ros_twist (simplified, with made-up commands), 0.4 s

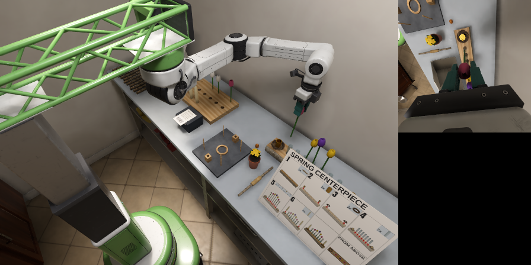R 774 -258 334, -2 2 -100, 100 0 -2, 28. Base. Camera 51 -592 1057, 35 55 -76, 79 -61 -8

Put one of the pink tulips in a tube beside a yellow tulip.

twist: {linear: {x: -0.008, y: -0.123, z: -0.068}, angular: {x: 0.00, y: 0.00, z: 0.00}}
gripper: {position: 0.025}
cmd_vel: {linear: {x: 0.000, y: 0.000}, angular: {z: 0.000}}
